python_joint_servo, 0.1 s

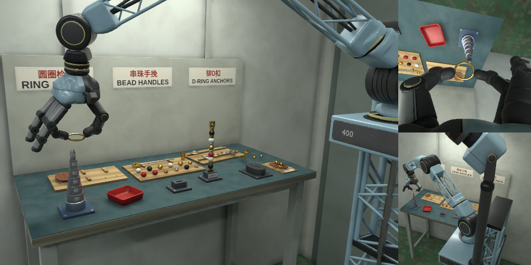R joints 18 51 -11 68 -1 55 -34, 835 -394 1032, 3 -19 -98, 98 18 0, 38, tips 0 -32 158, 30 106 171, 0 29 160, -30 106 170. Torso joints 563. Base. Camera 974 553 1257, -47 -86 -22, -88 48 3
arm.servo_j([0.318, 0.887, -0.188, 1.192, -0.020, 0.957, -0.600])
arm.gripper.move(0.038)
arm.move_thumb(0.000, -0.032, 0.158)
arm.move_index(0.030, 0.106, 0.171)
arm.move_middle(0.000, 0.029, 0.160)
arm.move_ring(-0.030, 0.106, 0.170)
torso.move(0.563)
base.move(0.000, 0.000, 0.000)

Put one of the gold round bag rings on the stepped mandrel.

arm.servo_j([0.310, 0.911, -0.185, 1.172, -0.018, 0.949, -0.590])
arm.gripper.move(0.024)
arm.move_thumb(0.000, -0.030, 0.158)
arm.move_middle(0.000, 0.025, 0.159)
